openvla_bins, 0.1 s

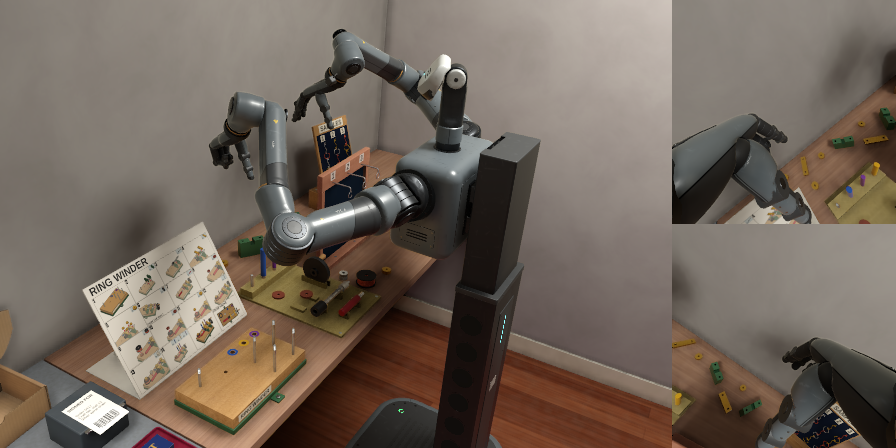R -67 -302 1930, -4 88 47, -84 -28 46, 96, tips 17 -13 122, 29 106 123, 6 107 125, -18 107 121. L -261 -141 1703, 10 84 53, 77 27 -58, 63, tips 17 9 123, 28 -97 126, 6 -44 75, -13 -40 67. Base. Camera 1069, 4 -88 -47

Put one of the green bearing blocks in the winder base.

128 128 128 128 128 128 255 128 128 128 128 128 128 128 128 128 128 128 128 133 131 146 131 132 127 167 128 128 128 128 128 128 128 128 128 128 128 128 128 128 128
